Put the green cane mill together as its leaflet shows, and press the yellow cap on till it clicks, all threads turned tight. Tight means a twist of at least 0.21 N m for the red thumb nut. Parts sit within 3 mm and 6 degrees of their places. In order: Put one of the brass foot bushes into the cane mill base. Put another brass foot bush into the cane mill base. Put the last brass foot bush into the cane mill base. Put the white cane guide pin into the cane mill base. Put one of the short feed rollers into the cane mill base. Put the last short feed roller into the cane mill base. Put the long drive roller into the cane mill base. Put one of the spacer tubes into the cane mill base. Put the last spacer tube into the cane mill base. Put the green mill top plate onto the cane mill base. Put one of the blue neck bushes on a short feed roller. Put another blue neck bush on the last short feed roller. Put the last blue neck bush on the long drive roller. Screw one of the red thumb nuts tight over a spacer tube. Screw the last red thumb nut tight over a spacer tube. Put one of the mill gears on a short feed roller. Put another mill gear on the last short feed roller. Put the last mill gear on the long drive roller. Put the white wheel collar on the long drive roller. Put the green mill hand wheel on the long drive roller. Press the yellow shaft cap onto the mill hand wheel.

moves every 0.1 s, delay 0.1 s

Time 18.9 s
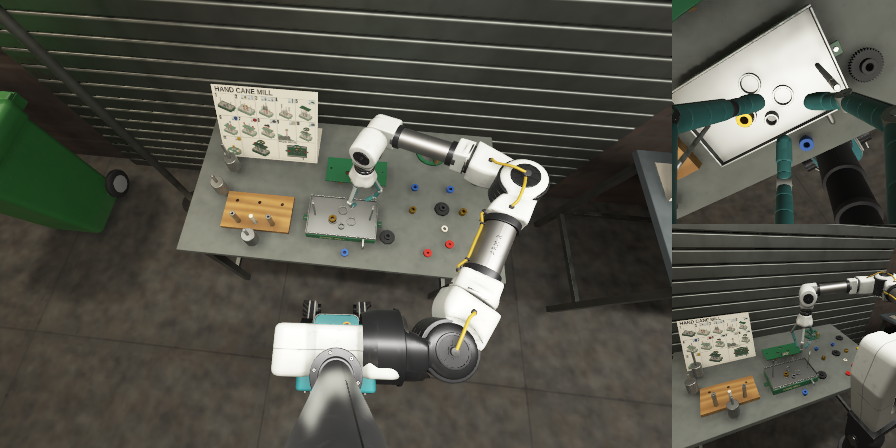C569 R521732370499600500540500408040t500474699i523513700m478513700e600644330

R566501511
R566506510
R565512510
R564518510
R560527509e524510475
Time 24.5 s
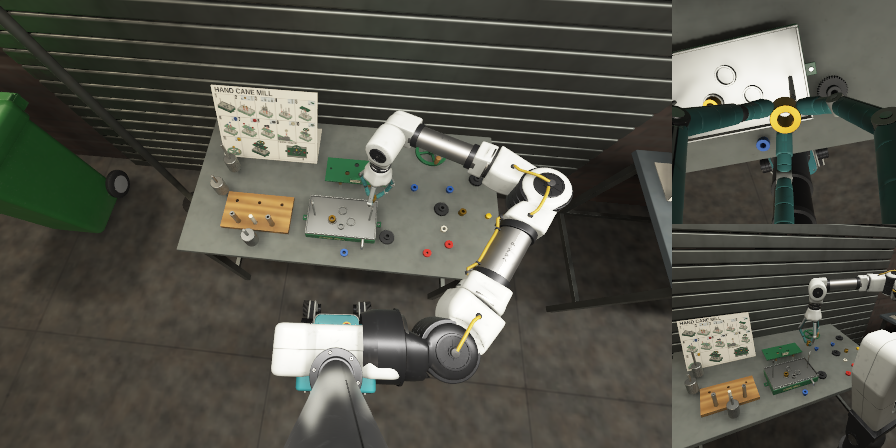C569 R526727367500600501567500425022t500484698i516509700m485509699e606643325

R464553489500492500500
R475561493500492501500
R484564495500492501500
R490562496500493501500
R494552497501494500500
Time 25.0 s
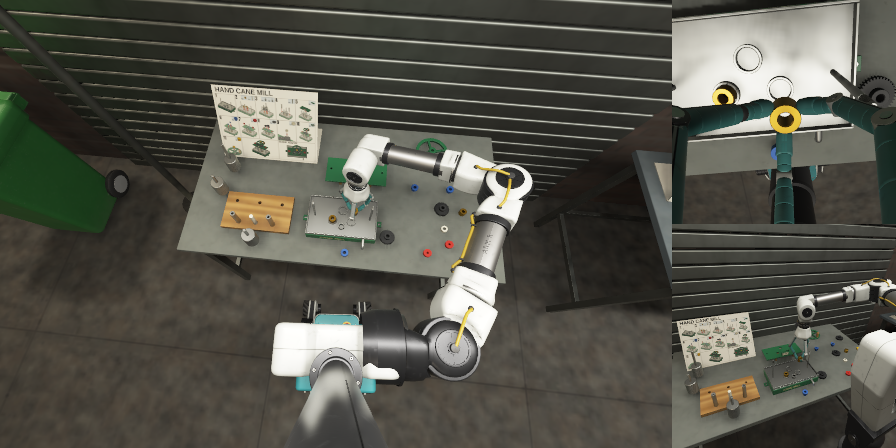C569 R514749364500600500575500434022t500484698i516509700m485509699e595652333

R497540498501495500500
R498524498
hold
R499503499
hold
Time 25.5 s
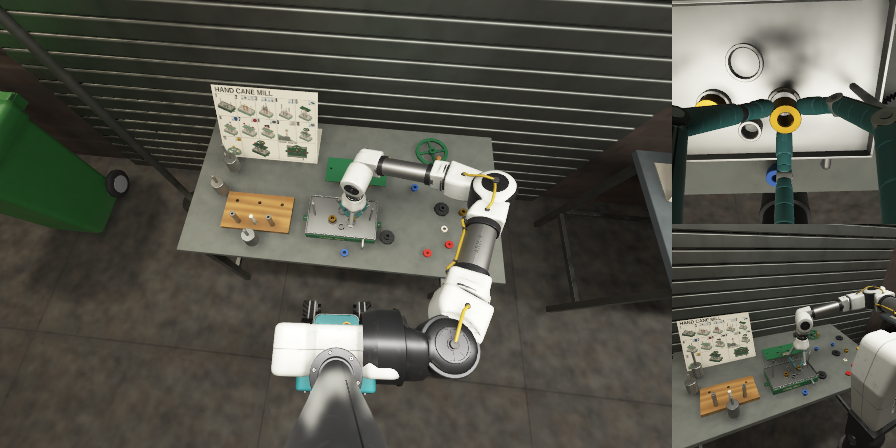C569 R513763364500600500578500438022t500484698i516509700m485509699e592661334

hold
hold
R498502498e498499501
R497507498
R497510498
R498512499
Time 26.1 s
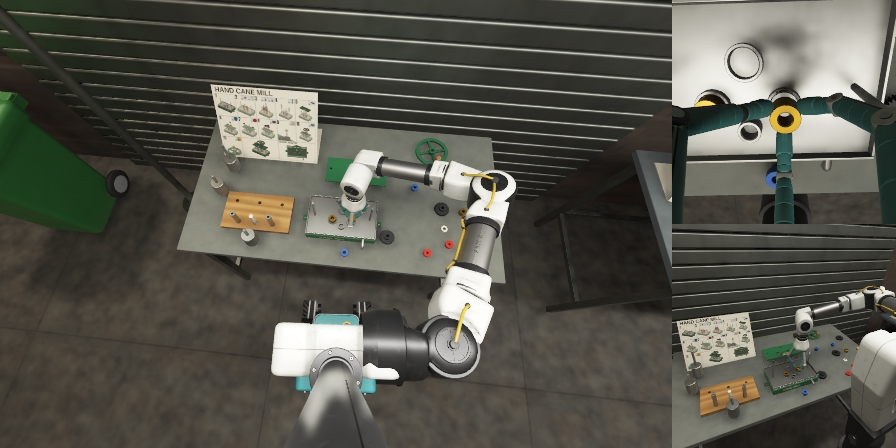C569 R513764364500600500578500438022t500484698i516509700m485509699e591661335

R499510499
R499508499
R499505499
hold
hold
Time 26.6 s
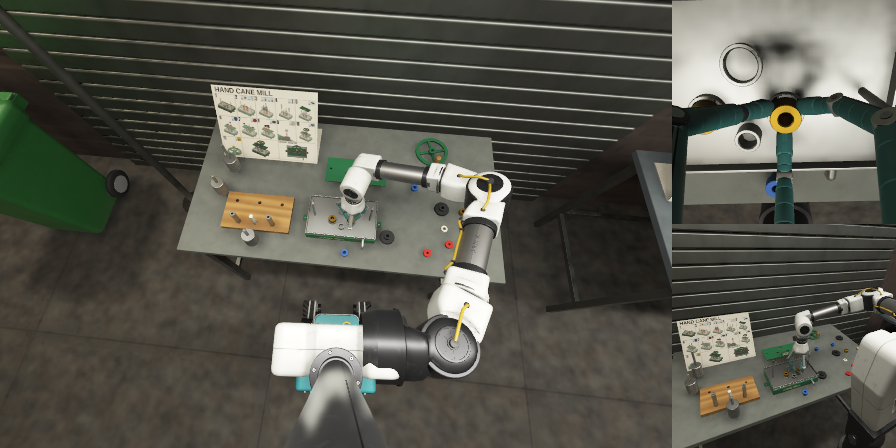C569 R513768363500600500578500438022t500484698i516510700m485509699e590663335

hold
Rt500505499i490495497m509495497
Rt500501500i500500501m500500501
Rt500499500i501501500m499500500
Rt500499500i501501500m499501500
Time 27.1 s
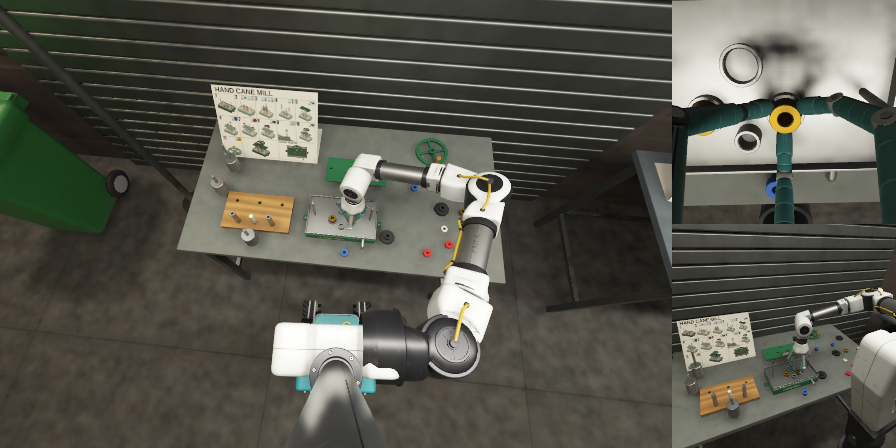C569 R513768364500600500578500438023t500483699i516510700m485509700e590663335

Rt500498499i501501499m499501499
Rt500498500i502501500m498501500
Rt500494500i505502500m495503500
Ri504502500
Rt500496501m496502500
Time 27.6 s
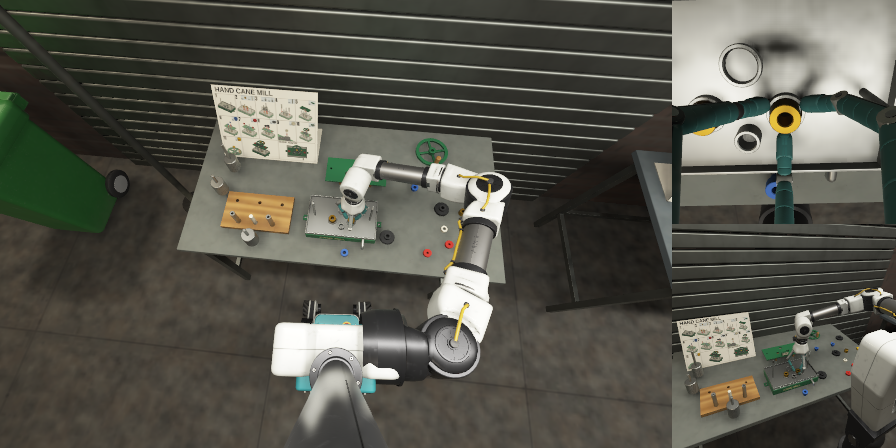C569 R513769364500600500578500438034t500477699i521512700m480512700e590663335

Rt500498501
R499494499
R499485499
R499471499
R499457499
R499445499t500499500
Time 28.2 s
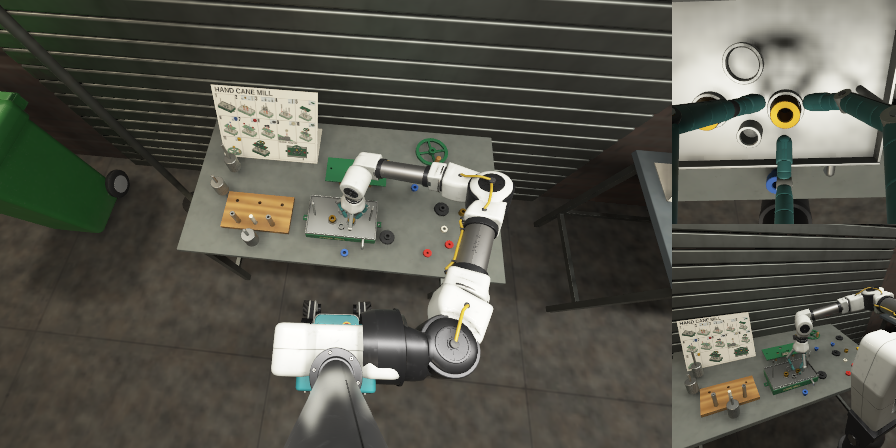C569 R513765363500600500578500438039t500474700i522513700m478513700e591662335

R499438499
R501433499
R505432500
R515436501e516466489
R529445502499500499500
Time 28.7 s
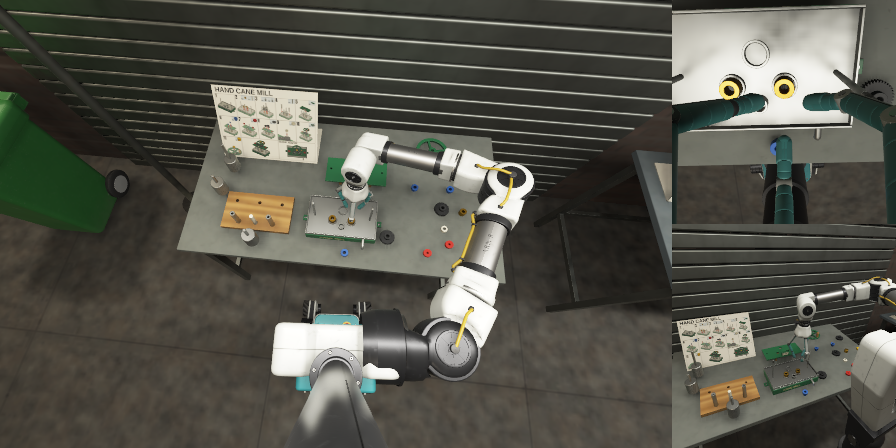C569 R513741364500600501578501438039t500473700i522513700m478513700e595650333

R544461504
R556481505
R562499507
R564513507
R563521507
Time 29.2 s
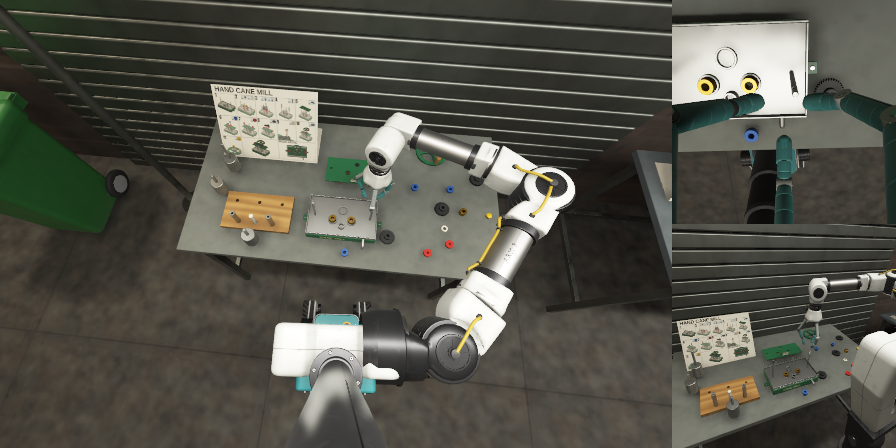C569 R531726366500600500578500438039t500473700i522513700m478513700e608642323

R561525506e535512466
R561527507e529511469
R560527507
R560528506
R561528506
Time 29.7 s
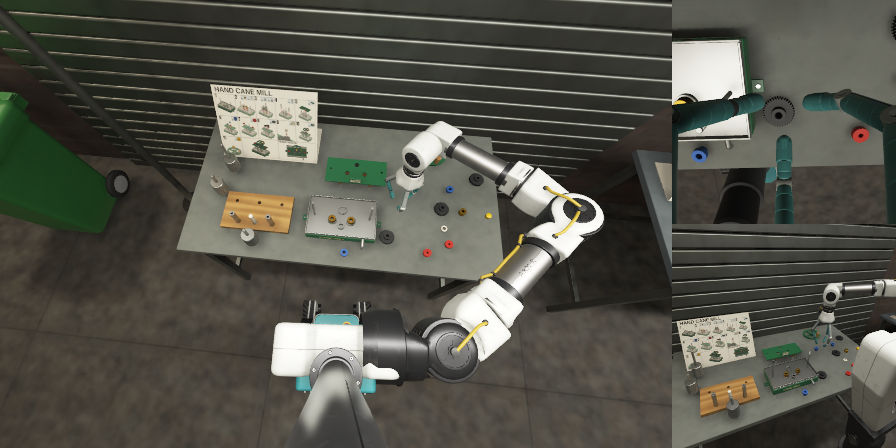C569 R556736369500600500578500438039t500473700i522513700m478513700e621647310

R561528506
R561528506
R561527507
R561527507e512508480
R561527507
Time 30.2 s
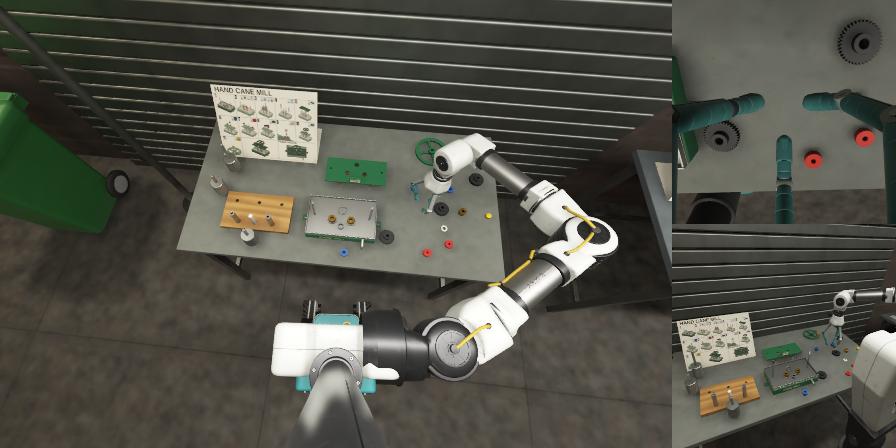C569 R581748371500600499578500438039t500473700i522513700m478513700e628652300

R561527506
R561528506
R561527506
R559527506
R556525506
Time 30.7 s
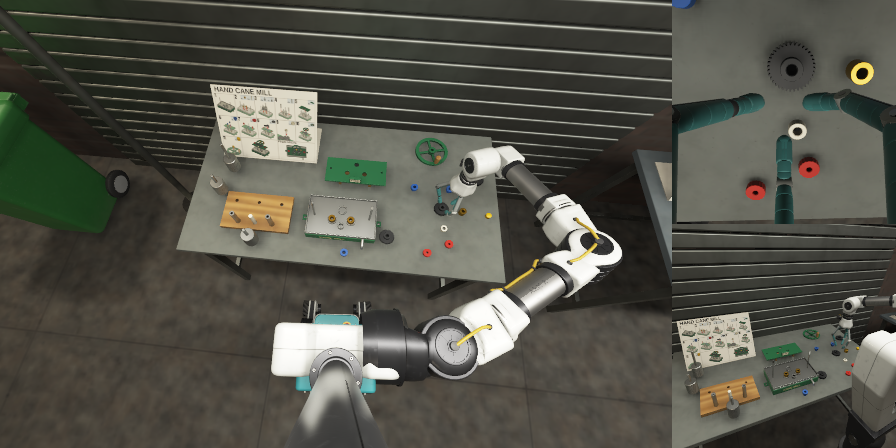C569 R607760374500600499578499438039t500473700i522513700m478513700e631656294

R549522505
R540517504
R527511502
R514505501
hold
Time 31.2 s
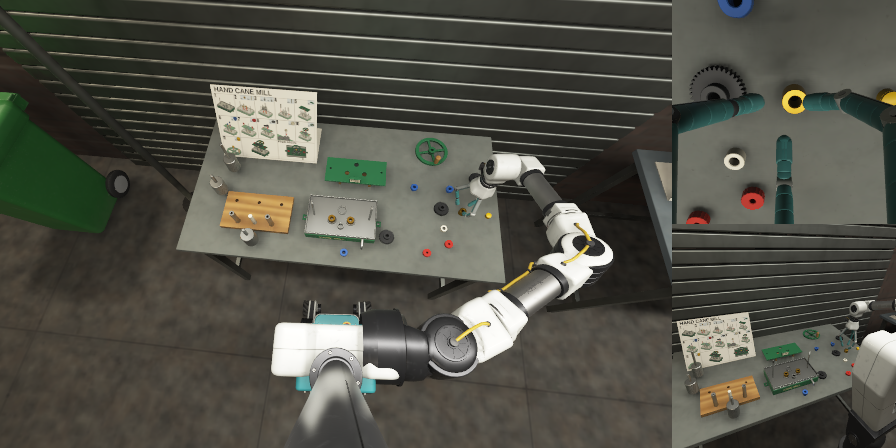C569 R626769376500600499578500438039t500473700i522513700m478513700e630661294

hold
R499498499
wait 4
R498497499
hold
hold
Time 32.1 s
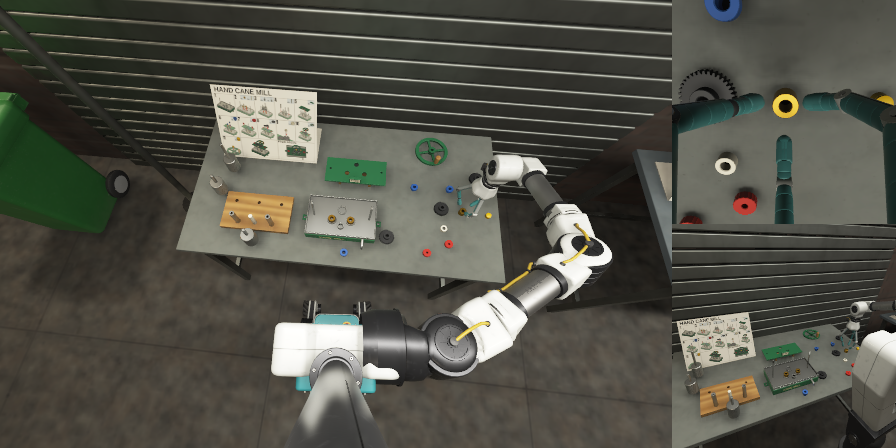C569 R628770377500600500578500438039t500473700i522513700m478513700e630661294

hold
hold
R499505498
R500512498
R500519497
R500521498
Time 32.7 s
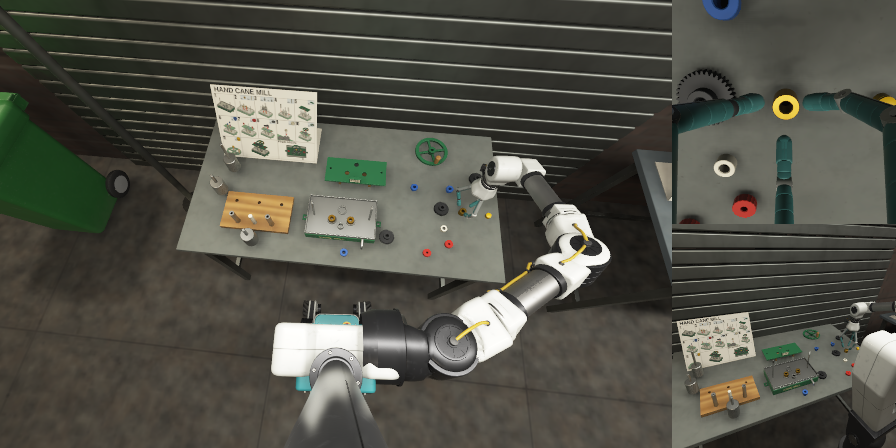C569 R628772376500600500578499438039t500473700i522513700m478513700e630662294

R500519498e495508505
R499514498e495506507
hold
hold
R499500499
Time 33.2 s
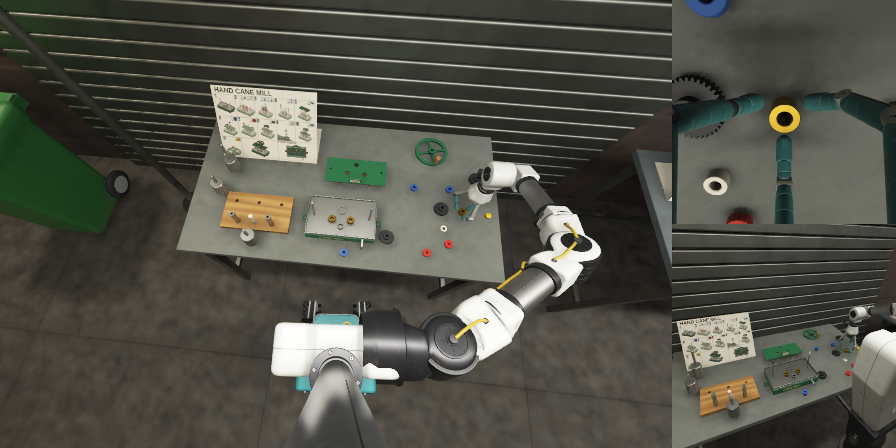C569 R628779376500600500578499438039t500473700i522513700m478513700e628665296

Rt500503500i497498500m503498500
Rt500506500i496497500m504497500
Ri496497500m504497500
Rt500506500i495498500m504497500
Rt500506500i495498500m505498500
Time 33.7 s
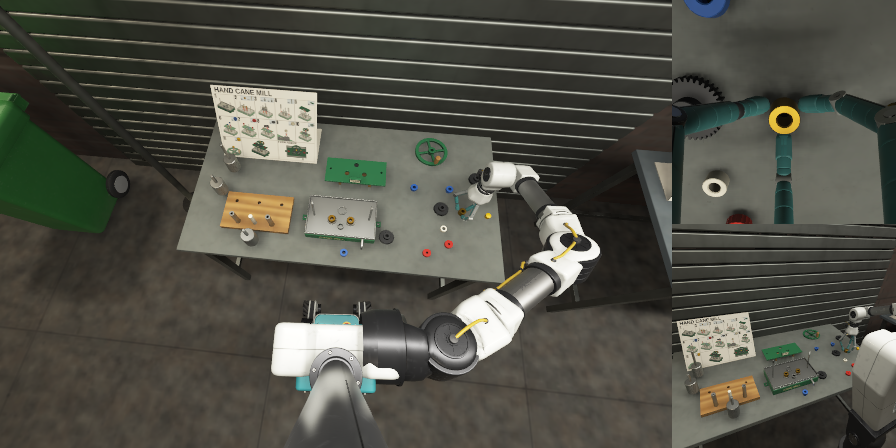C569 R628780376500600500578500438029t500479700i518510700m482510700e628665297

Rt500506500i495498500m505498500
Rt500502499i498499499m502499499
Rt500506498i492495497m508495497
Rt500511496i485491494m515491494
Rt500514495i482489493m518489493
hold
